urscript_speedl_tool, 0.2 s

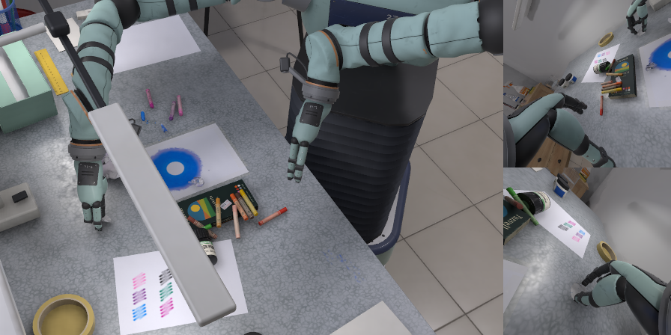R -237 950 669, 0 100 -2, -2 -2 -100, 4, tips 16 34 106, 18 63 106, 6 37 62. L 126 877 761, 0 100 0, 28 0 96, 81, tips 13 10 103, 18 -89 104, 3 -89 105. Camera 963, 3 77 64, 100 -4 0

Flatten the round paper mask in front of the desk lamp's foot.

speedl(in_tool([0.000, 0.000, 0.000, 0.00, 0.00, 0.00]), a=5) # right
rq_move(217) # right
set_thumb([-0.009, -0.068, 0.002]) # right
set_index([0.000, 0.000, 0.000]) # right
set_middle([0.000, 0.000, 0.000]) # right
speedl(in_tool([0.000, 0.000, 0.000, 0.00, 0.00, 0.00]), a=5) # left
rq_move(0) # left
set_thumb([0.000, 0.000, 0.000]) # left
set_index([0.000, 0.000, 0.000]) # left
set_middle([0.000, 0.000, 0.000]) # left
